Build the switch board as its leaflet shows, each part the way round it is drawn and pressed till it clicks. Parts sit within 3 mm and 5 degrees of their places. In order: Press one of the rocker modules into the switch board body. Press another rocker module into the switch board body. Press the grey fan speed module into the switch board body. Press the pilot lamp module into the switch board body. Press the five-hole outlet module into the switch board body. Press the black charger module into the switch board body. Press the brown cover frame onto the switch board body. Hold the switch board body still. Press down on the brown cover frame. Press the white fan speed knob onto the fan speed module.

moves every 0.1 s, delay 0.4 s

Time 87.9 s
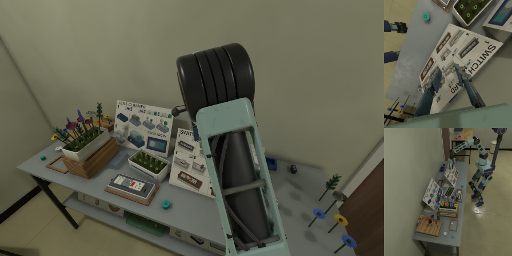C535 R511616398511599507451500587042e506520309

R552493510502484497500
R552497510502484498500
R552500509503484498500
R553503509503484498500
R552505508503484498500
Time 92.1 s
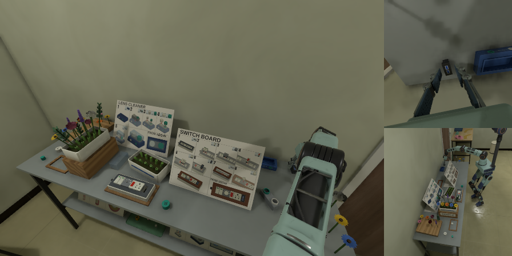C535 R643679413505596527402500520042e584583331

R500500500500500500460
R500500500500500500460
R500500500500500500466
hold
hold
hold
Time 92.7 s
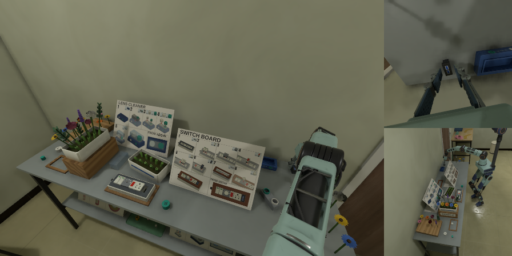C535 R644678413506596527402501520034e584582332

hold
R498489500
R493477500
R482467501
R472464501
R466462500
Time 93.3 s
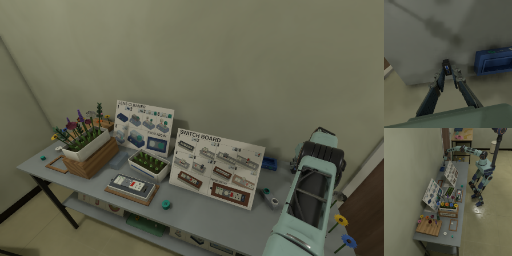C535 R644678413506596527402501520021e584582332

R463461500499501501500
R462461500
R463462499
R462462499499501501500
R462463499
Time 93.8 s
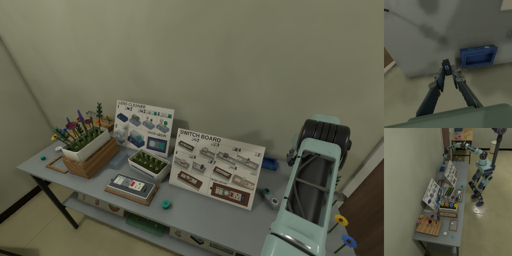C535 R633662413507596528402501521021e576561331

R461464499
R461464499499501500500
R460464498
R459465497
R459467497500501501500
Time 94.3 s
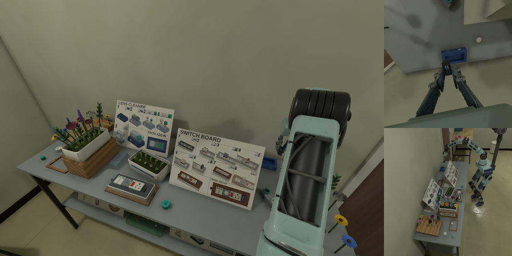C535 R612641413506596527403500523021e561540326

R458468496
R457469495
R456471494
R453474493499501500500
R452477493
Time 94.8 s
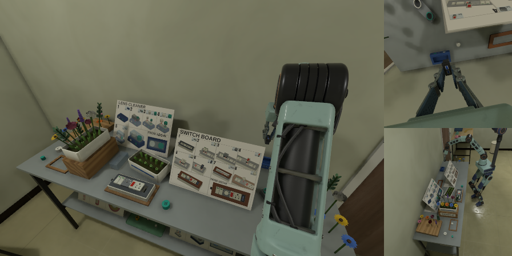C535 R590621412507596527403500524021e547526319

R451482491
R450487489500501501500
R449493489
R449499488
R449506487499501501500
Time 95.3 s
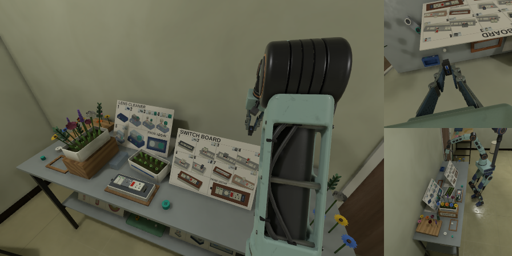C535 R565606409508596527403501525021e534517308

R450510487
R450515487
R452519487499501500500
R453522487
R453523487e482502498
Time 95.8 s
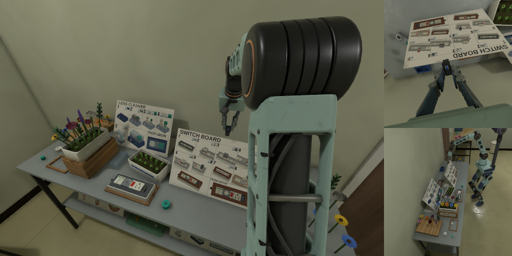C535 R537603403508596527404500527021e525512299

R454525487500500501500
R454527488500501501500
R457528489
R457528488
R457528489500501501500
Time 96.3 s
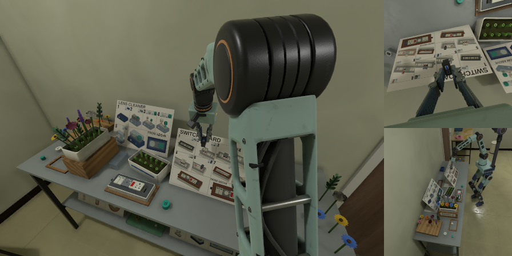C535 R511614396508596526404501528021e516512297

R457530489
R457531489
R457531489
R458531490500501500500
R458531491
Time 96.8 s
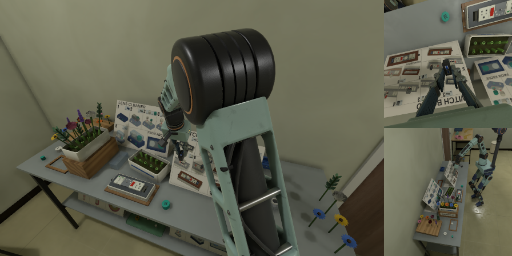C535 R486629389508596526405500530021e505516300

R459531490
R459532490
R461531491
R465529493
R475523495
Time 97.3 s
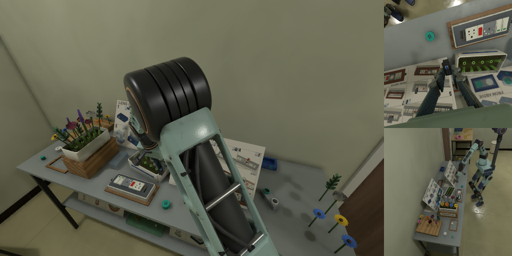C535 R463646384509596525405501532021e489525304

R485516497
R494508498
R498502499500500501500
hold
hold
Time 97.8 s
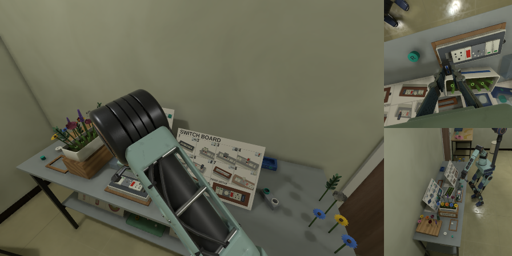C535 R444662380509596526405501531021e475537306

hold
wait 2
R500506500
R500511500500501500500
R500511500
R500508500
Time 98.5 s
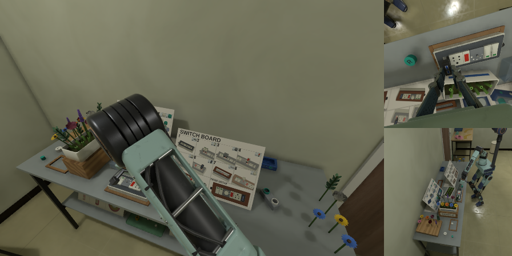C535 R442664379508596526405500531021e474538307

R500507500
R500507500
R500507499
R500506500
hold
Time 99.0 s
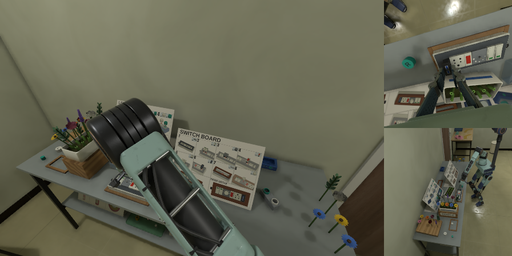C535 R442669379509596526405500532021e472541308

hold
R500503500
hold
R500503500500500500510
R500503500500500500507
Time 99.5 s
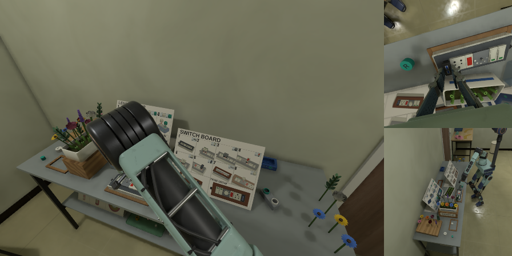C535 R442671379509596526405500532021e471542309

hold
hold
R500498500
R500493500500501500500
R500488499499503500500
R500491499499507500500
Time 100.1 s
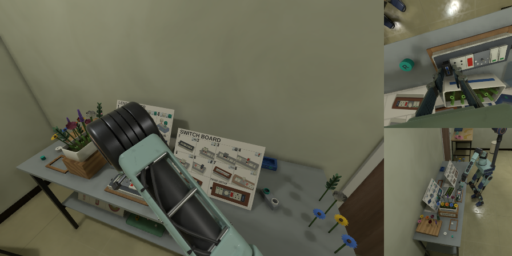C535 R442672379509596526405500532028e471543309

R500497500498512501533
R500501500497516501500
R501501501497517501500
R500501500497518502500
R500500500497518502500
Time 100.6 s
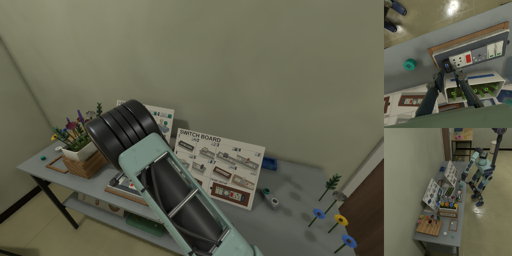C535 R442668379510597524408500540028e472541308

R501500500497518502500
R500500500498518502500
R500500499498518502500
R500500499498518503500
R501500500498518503500
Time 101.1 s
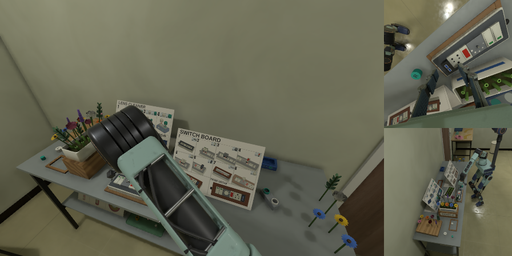C535 R442669379514598514426500568061e470545310

R501500501498518503500
R500500500499518503500
R500500500499518503500
R500500500499517503500
R500500500499517503500
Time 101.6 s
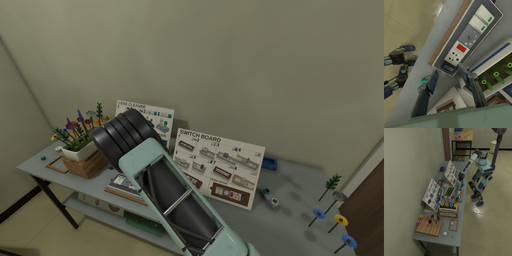C535 R443668379513599506454500589061e470548312

R500500500499518503500
R500500500499518503500
R500501500500518503500
R500501500500518503500
R500500500500517503500
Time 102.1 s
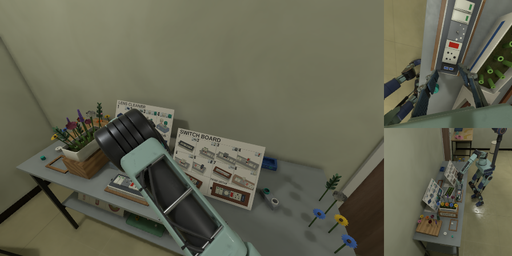C535 R443668379508600501486500599061e470549313

R500499500500516503500
R500500500501512503500
R500500500501509502500
R500500500500505501500
hold
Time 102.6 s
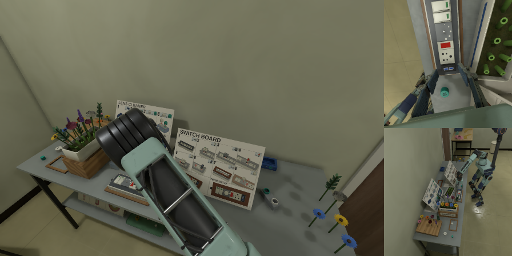C535 R443669379503600499520500598061e471548314

R500500500
hold
hold
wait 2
R500505501
R500509502
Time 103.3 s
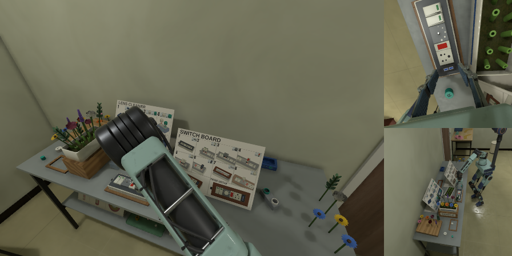C535 R443669379500600500531500595061e471547313

R500507502
hold
R501500500
R501500500501500500460
R500500500500500500460
R499500500500500500460
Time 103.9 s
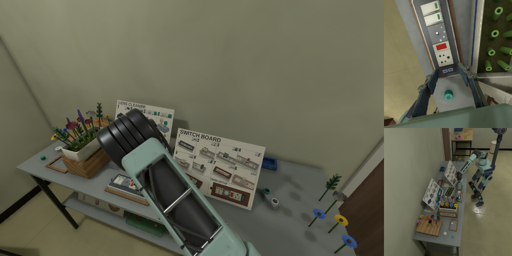C535 R443671379500600499531501595061e471549314

R500500500500500500460
R500500500500500500490
R500500500500500500490
R500500500500500500490
hold
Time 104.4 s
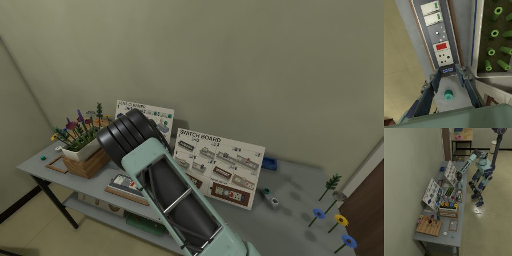C535 R443671380500600500531500595044e470549314

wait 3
R500504500
R500507500
R500509500
R500510500
R500513500
R500514500
R500513500
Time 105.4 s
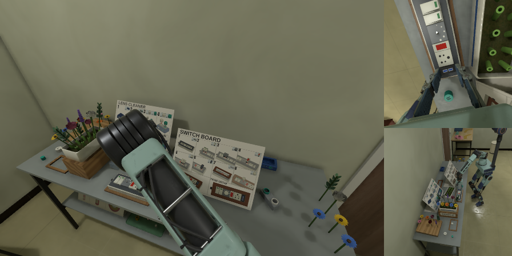C535 R443672380500600500531500595044e470550315

hold
R500507501
R500504501
R500500500
R500498500
hold
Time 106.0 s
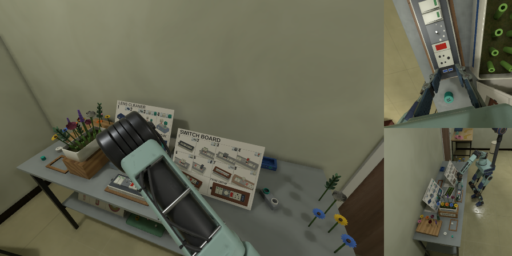C535 R442674380500600500531500595044e469551315

hold
R500498500
hold
hold
hold
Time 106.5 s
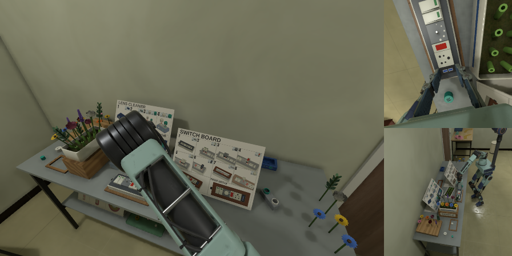C535 R443674379500600500531500595044e470550314

hold
hold
hold
R500498500
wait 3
R500501500
R500503500500500501517
hold
hold
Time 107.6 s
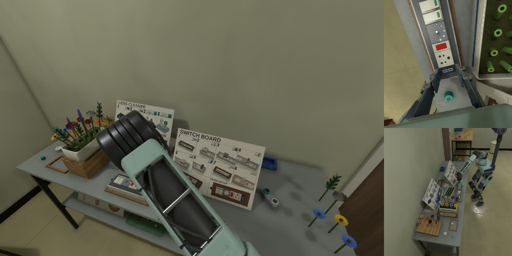C535 R443673379500600500531500595044e470550314

hold
hold
hold
hold
hold
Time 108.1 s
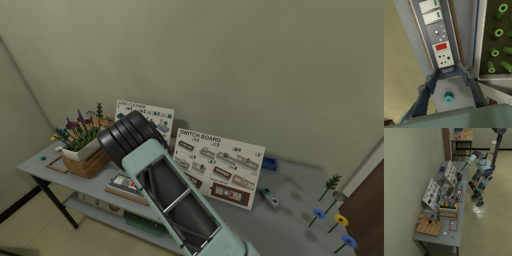C535 R443674379500600500531500595061e470550315

R500501500
hold
R500501501
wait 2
R500488499
R501476498
R505466495
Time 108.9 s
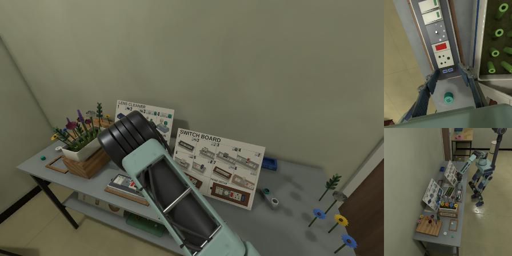C535 R443674380500600500531500595061e470550315

R511464492500500500536
R522464496
R533467503
R539470510
R539472512
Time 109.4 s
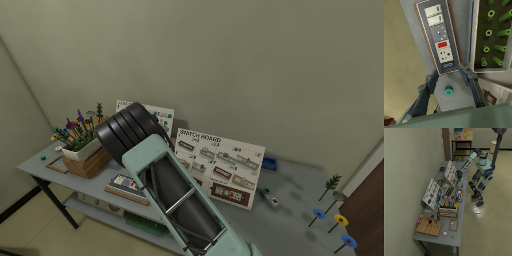C535 R444665379499600500531500595061e472544312

R539472514
R539472516500499499500
R540472517
R539473516
R535475516
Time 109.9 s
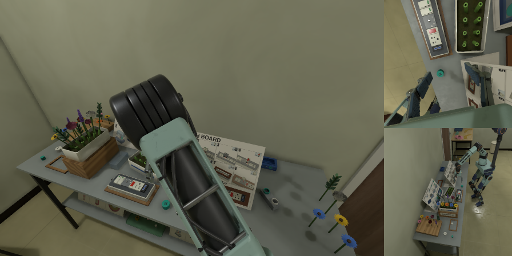C535 R463646381499600500531500595097e483531308

R530479514
R523484511
R516489507
R508495504
hold
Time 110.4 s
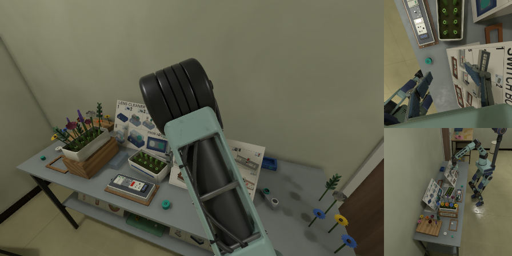C535 R483631390499600500530500595097e494526310

hold
hold
hold
B501502500
B503506500
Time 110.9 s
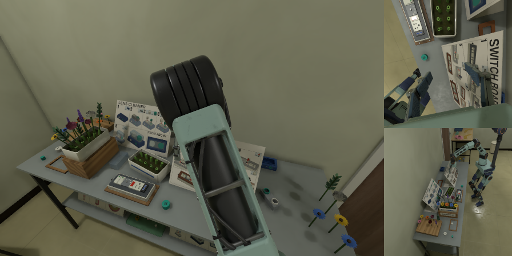C535 R489627393499600500530500595097e497525311

R499500500 B505511500
B508515500
B510519500
B511522499
B512525499
B514528499
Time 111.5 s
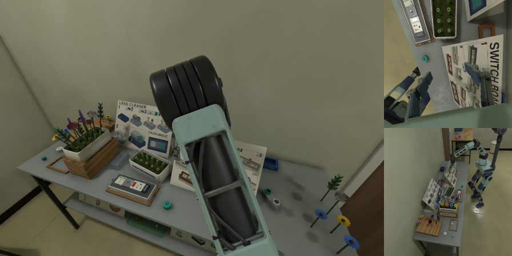C535 R489627393500600500530500595097e497525311

B516531500
B517534500
B518536500
B518537499
B519537499
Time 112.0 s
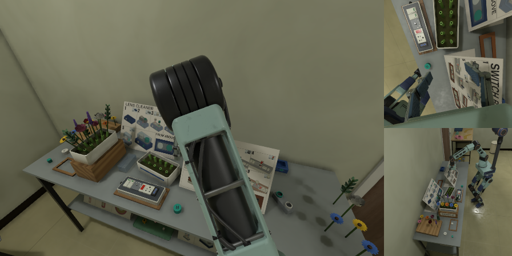C535 R489627393500600500530500595097e497525311

B519537499
B519537499
B518537499
B518536500
B517535500
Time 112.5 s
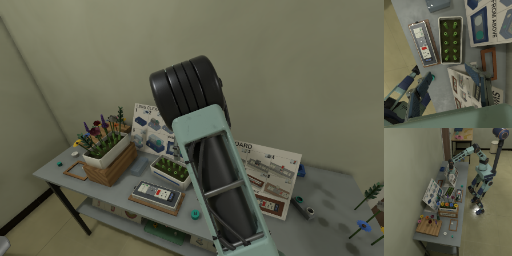C535 R489627393500600500530500595097e497525311

B517533500
B515529499
B513526499
B512524499
B511521500
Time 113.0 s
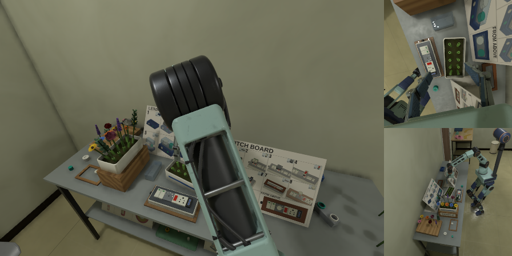C535 R489627393500600500530500595097e497525311

B508516500
B506513500
B504508500
B502504500
hold
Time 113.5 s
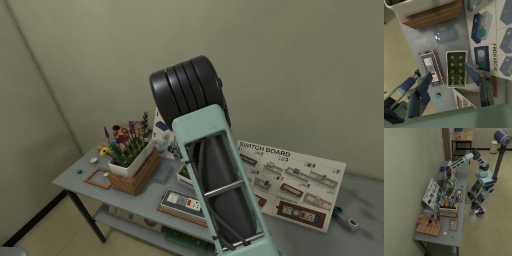C535 R489627393500600500530500595097e498525311

hold
hold
R502500501
R510498503
R521496507
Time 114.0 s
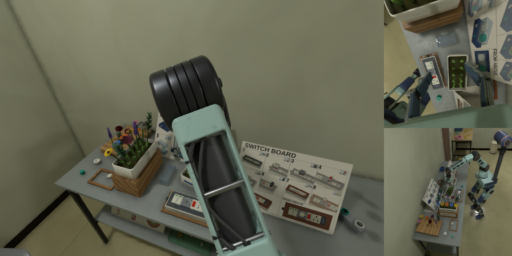C535 R489627393500600500530500595097e497525311

R534495513
R544495517
R547495520
R546496521
R546497523
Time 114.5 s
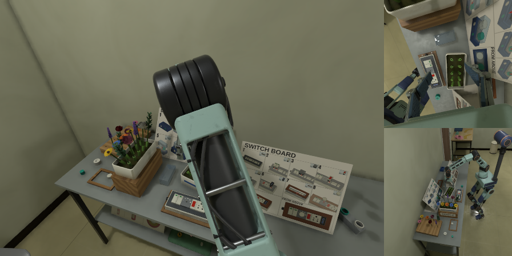C535 R493626394500600500530500595097e499525312

R546497524
R545498525
R545498527501499499500
R544500528
R543500527
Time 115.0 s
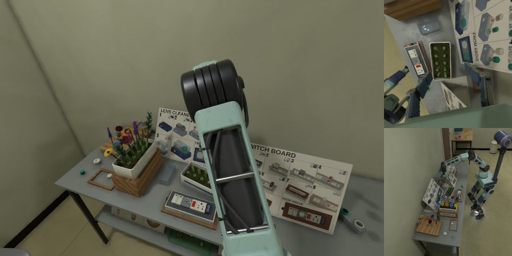C535 R518624405499600500530501595097e509529321

R544502527
R544504525
R545510519
R545517512
R540526505
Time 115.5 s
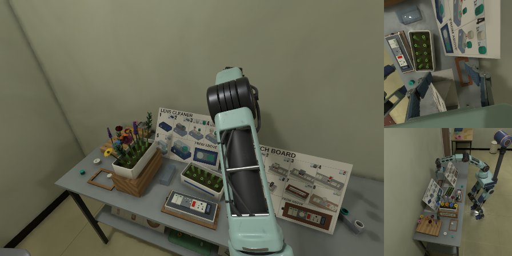C535 R543623419500600500530500596097e522541334

R534535499
R526542496
R520546495
R514549496500499500500
R510549497
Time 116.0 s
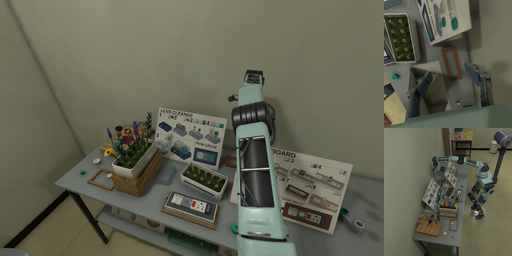C535 R566631427500600500529501596097e539559344

R507548498
R504544499
R502535499
R501524500
R500512500
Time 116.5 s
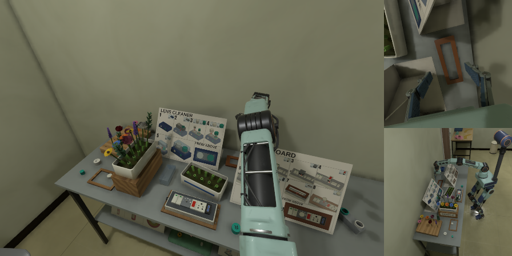C535 R577656425499600499529501596097e544567346

hold
hold
hold
hold
hold
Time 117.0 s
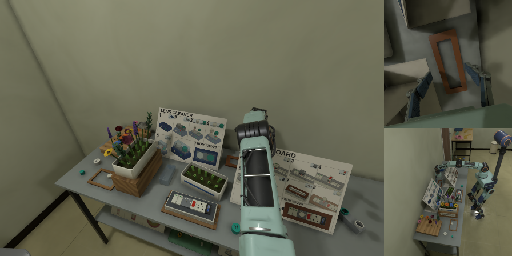C535 R578673424499600499529501596097e545575348

hold
R503507503
R505515505500501499500
R504520503
R502519502
R501517501
R500515501
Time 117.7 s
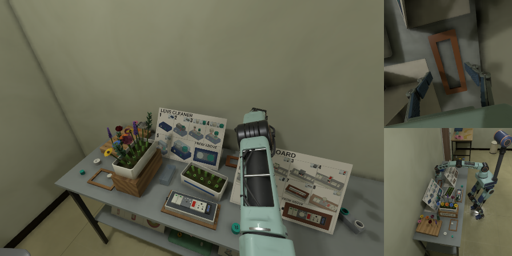C535 R578673425500600500528500596097e545576348

R500509500
hold
hold
hold
R500500500500500500460
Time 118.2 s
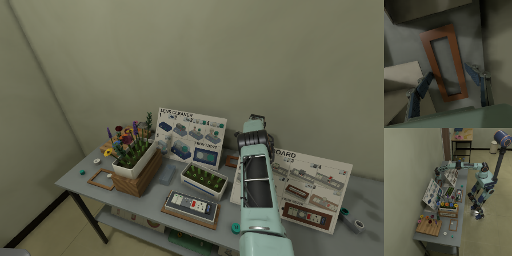C535 R579683426500600500529500596097e547584349

R500500500500500500460
R500500500500500500460
R500500500500500500460
R500500500500500500490
R500500500500500500490
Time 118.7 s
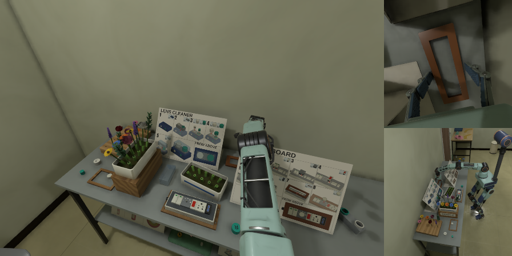C535 R579684426500600500529500596095e547585349

R500500500500500500490
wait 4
R500485500
R500469500
R499455499
R499450498
R499446498
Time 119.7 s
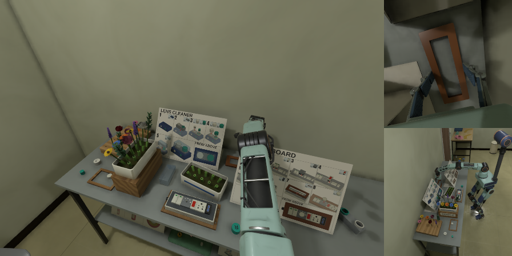C535 R579684426500600500529500596085e547585349

R500446497
R499446497
R498446496
R497446494
R497447492
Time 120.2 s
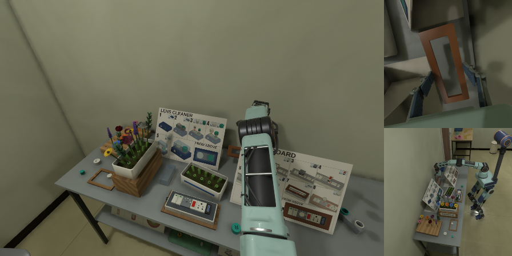C535 R579660425500600500529500596085e545569347

R496449490
R493449487
R488451482e486469484
R483457476e480464479
R474468470e474458472
